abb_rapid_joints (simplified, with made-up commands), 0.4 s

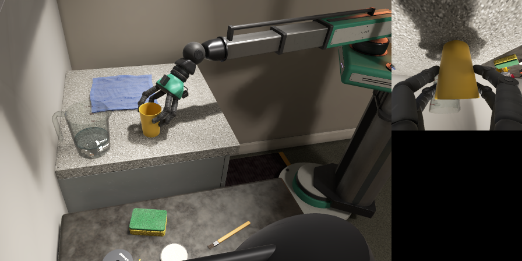R joints -43 189 204 18 -46 -115, 772 754 939, 35 64 -68, -88 48 0, 55, tips 18 -36 146, 18 35 146, -18 37 146, -18 -37 146. Torso joints 776. Camera 416 1502 1559, 20 -75 -63, -95 -30 6
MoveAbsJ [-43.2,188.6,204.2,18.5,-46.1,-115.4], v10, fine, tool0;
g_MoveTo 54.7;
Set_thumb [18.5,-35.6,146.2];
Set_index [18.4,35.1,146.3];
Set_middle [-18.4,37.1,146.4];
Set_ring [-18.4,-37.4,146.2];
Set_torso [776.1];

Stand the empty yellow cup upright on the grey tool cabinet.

MoveAbsJ [-43.2,189.3,204.9,18.4,-46.5,-115.3], v10, fine, tool0;
g_MoveTo 57.8;
Set_thumb [18.5,-37.6,146.2];
Set_index [18.4,37.5,146.4];
Set_middle [-18.4,39.5,146.4];
Set_ring [-18.4,-39.5,146.2];
